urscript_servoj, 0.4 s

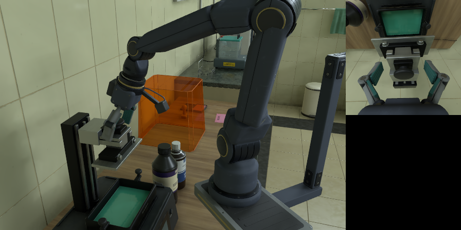R joints 7 -24 45 130 27 49 -22, 300 240 384, 23 26 -94, -73 68 1, 96. Camera -408 422 730, 83 -40 -39, -44 -90 -1
servoj([0.1145, -0.4143, 0.7912, 2.2673, 0.4627, 0.8559, -0.3804])
rq_move(1)

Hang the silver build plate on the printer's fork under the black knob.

servoj([0.0565, -0.5166, 0.6665, 2.2469, 0.4743, 0.9964, -0.4138])
